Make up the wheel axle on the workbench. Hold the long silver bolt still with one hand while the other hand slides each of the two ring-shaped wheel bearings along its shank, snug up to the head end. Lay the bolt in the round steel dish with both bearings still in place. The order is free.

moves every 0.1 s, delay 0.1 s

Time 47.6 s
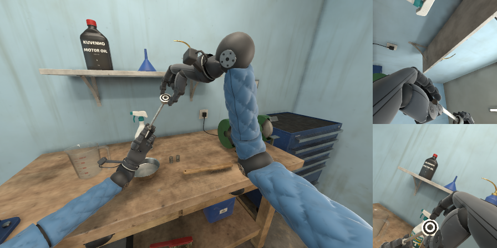C520 R485513350450580531458445572020t517520624i525568625m506544568r487542560e550559324 L463545358548414482478508403007t517465623i524443624m506439624r486457557e413583270 E480519

R503500501
R503500501499499501500 Lt502478492
R502500502497497503500
R502500503495495506500 L500498498501500499500
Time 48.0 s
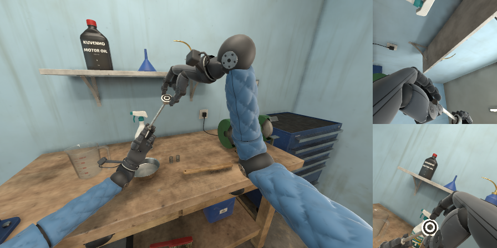C520 R486514351448580530457446572020t517520624i525568625m506544568r487542560e551559324 L463545358548414482478508403007t517465623i524443624m506440624r486457557e413583270 E480519

R502501502493493508500
R502501502492491509500 Li500509496m500512494
R501502502491491510500
R500502502491491510500 Lt502479492i500508497m500512495
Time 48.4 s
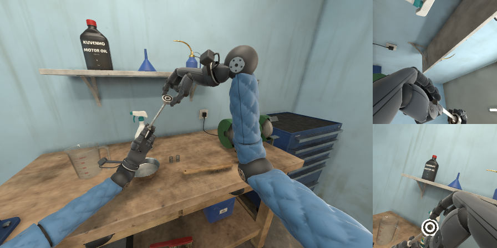C520 R486514352436575514455448573020t517520624i525568625m506544568r487542560e551564323 L463545358548414482478509403007t517466623i524444624m506440624r486457557e413583270 E480519

R499503501491492509500
R498502501493493508500 Lt502477491i500509497m500513495
R498501500495495506500
hold
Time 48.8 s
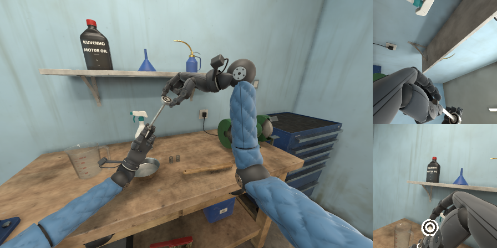C520 R486516353426567497453451574020t517520624i525568625m506544568r487542560e549570322 L463545358548414482478509403008t517465623i524443624m506439624r486457557e413583270 E480519

R499499498499499501500
hold
R500499498 Lt503479492m500513494
hold
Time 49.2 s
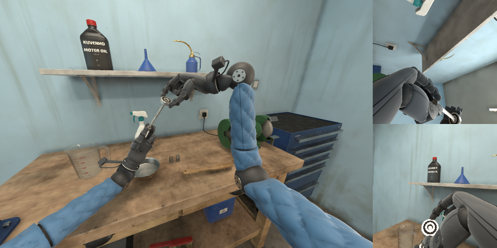C520 R485516352425565495453452574020t517520624i525568625m506544568r487542560e549571322 L463545358548414482478509403007t517465623i524443624m506439624r486457557e413583270 E480519

R497503499
R491512502e507509498
R484520504e508514497
R482525506
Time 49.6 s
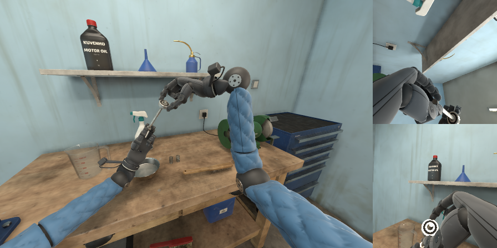C520 R482520354425566495453452574020t517520624i525568625m506544568r487542560e550573321 L463545358548414482478509403007t517465623i524443624m506440624r486457557e413583270 E480519

R480527507
R480527506
R482524505e504514495
R485519504e508509497
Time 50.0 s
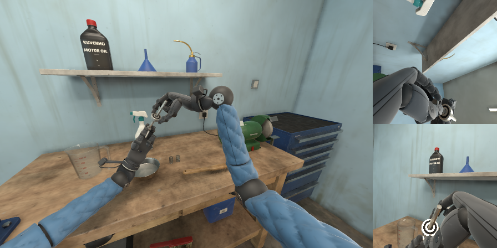C520 R474533357425566495453452574020t517520624i525568625m506544568r487542560e549581319 L463545358548414482478509403007t517465623i524443624m506440624r486457557e413583270 E480519

R489515503t502506499
R492511502
R494507501
hold
